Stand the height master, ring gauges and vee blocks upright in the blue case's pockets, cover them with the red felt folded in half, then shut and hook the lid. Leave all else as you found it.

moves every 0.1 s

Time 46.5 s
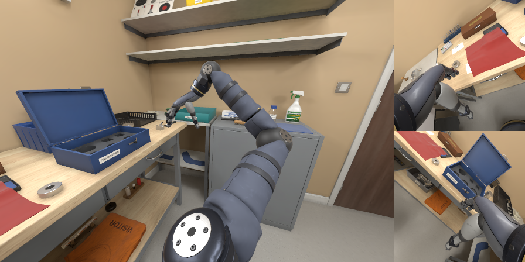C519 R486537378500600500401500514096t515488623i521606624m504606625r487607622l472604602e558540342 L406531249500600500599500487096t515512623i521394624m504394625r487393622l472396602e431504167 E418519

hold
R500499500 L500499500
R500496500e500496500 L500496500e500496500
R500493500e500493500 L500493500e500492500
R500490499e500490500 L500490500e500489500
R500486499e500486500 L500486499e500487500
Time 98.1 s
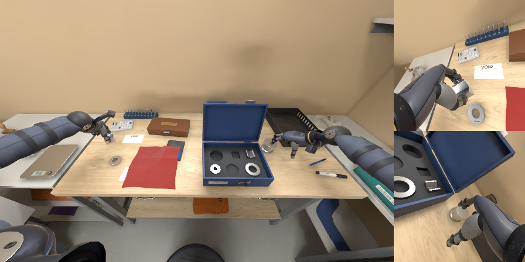C543 R611632359503600506449496586092t515494625i524600626m507600625r490540566l479539560e631575258 L388624370505600504552501415034t515478624i524429626m506429625r490458556l478458551e369561272 E510543

R503500523498518502500 L553499488500518499500
R499500527499518501500 L553498489500518499500
R496500529499518501500 L553498490500518499500e503501508
R496500530499518501500 L553499489499518500500
R496502529498518501500 L553498488500518500500
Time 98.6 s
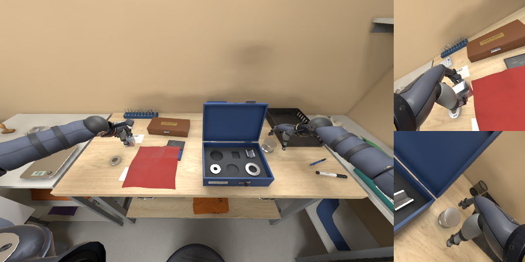C543 R610632374501600502481498598092t515494625i524600626m507600625r490540566l479539560e625575269 L417623364506600502520501402034t515478624i524429626m506429625r490458556l478458551e370562274 E510543

R496505526498518502500 L553499488500518499500
R497507518499515501500 L553498488500518499500
R499508508500510500500 L553498488500518500500
R500506501500505500500 L553498488500518500500
L553497488500518500500e513508522
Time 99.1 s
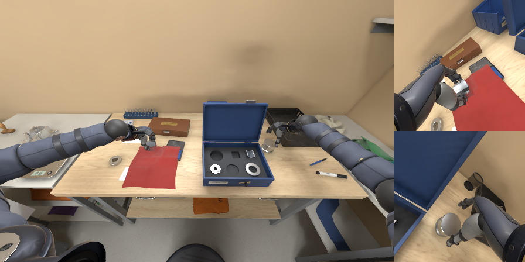C543 R609635380500600500501500600092t515494625i524600626m507600625r490540566l479539560e619577277 L446623357507600500486501401034t515478624i524429626m506429625r490458556l478458551e374567282 E510543

L553498488500518500500
L553498489500518500500
L553499490500518499500
L553498492500518499500
L553498493500518500500
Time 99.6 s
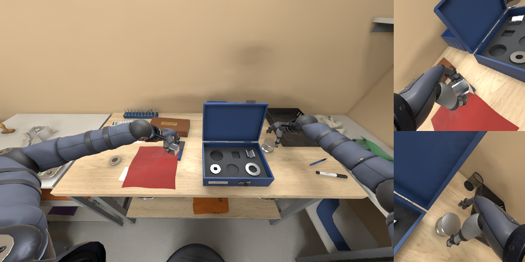C543 R609635380500600500500500600092t515494625i524600626m507600625r490540566l479539560e619577277 L475623352506600498453501411034t515478624i524429626m506429625r490458556l478458551e385573296 E510543

L554498495500518500500
L554498499500518500500e534507529
L554498502500518499500t503478495i498513497m499511496r500499500e538504529
L554498504501518499500e540503527
L554498505501518500500e543503525
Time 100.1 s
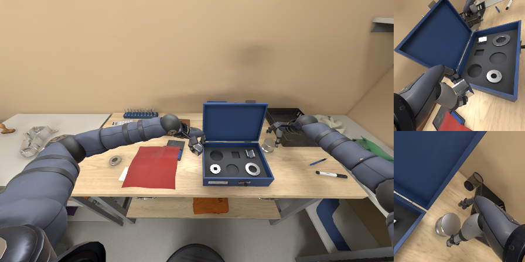C543 R609635380500600500500500600092t515494625i524600626m507600625r490540566l479539560e618577277 L501623353505600496429501430034t516479624i523429626m506429625r490457556l478458551e405578312 E510543

L553497507500517500500e546501523
L553498508500517499500e547500520
L553498508501518499500e549499517
L553498508501518500500e551499513
L553498508500518499500e555498510
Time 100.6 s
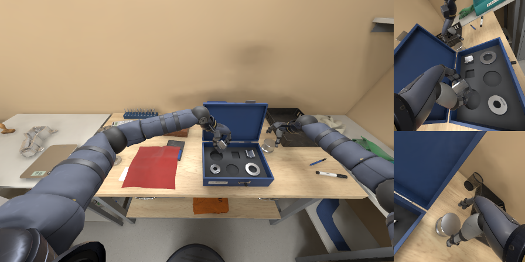C543 R609635380500600500500500600092t515494625i524600626m507600625r490540566l479539560e618577277 L534623357503600494408500461034t516479625i523429626m506429625r490457556l478458551e432578322 E510543

L552499507500517499500
L547504507501517500500
L539512506501518500500
L527520504501516499500t501478494
L512527501501514499500
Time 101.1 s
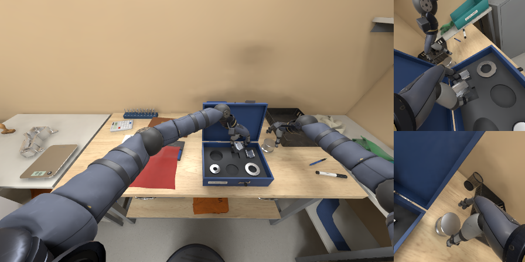C543 R609635380500600500500500600092t515494625i524600626m507600625r490540566l479539560e618577277 L554629361501600493401501490034t516479625i523429626m506429625r490457556l478458551e461579322 E510543

L502525500501510500500
R499499500 L499516500500506500500e510503496
L499507500e503499499
Le500499501
hold
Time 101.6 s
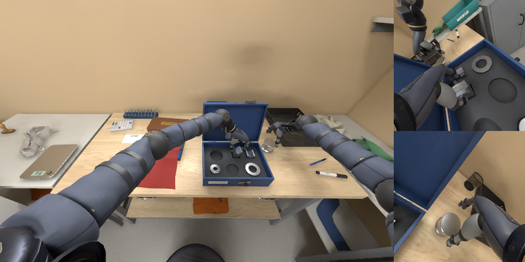C543 R609635380500600500500500600092t515494625i524600626m507600625r490540566l479539560e618577277 L555637361501600493400501500034t516479625i523429626m506429625r490457556l478458551e467581320 E510543

hold
hold
Lt500478494
hold
hold
L499498499
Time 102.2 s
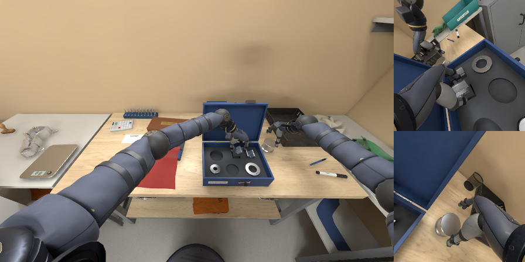C543 R609635380500600500500500600092t515494625i524600626m507600625r490540566l479539560e618577277 L555637361501600493400501500034t515479624i523429626m506429625r490457556l478458551e467581320 E510543

hold
hold
hold
L501504500504501504500e503493500
L501510499507501507500e507490502
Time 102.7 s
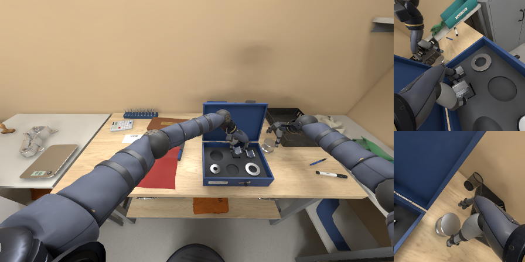C543 R609635380500600500500500600092t515494625i524600626m507600625r490540566l479539560e618577277 L555639361497600497400497501034t515479624i523429626m506429625r490457556l478458551e467580320 E510543

L501509499505500505500e505494501
L500505499502500502500
L502501498
L503500496
L501501498497500497500
